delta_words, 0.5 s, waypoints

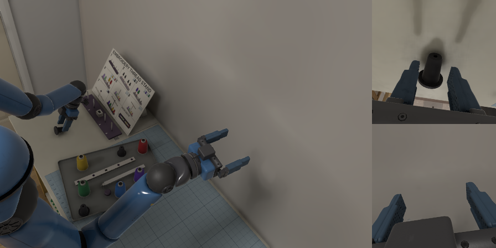R 239 619 506, 87 -9 48, 48 0 -87, 94. L -417 1157 969, -33 91 -26, 62 0 -79, 44. Base. Camera 1198, 12 73 67, 99 -17 0

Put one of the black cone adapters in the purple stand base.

R right 1 L left 7 down 19 near 5 tipaway 0 B500500500
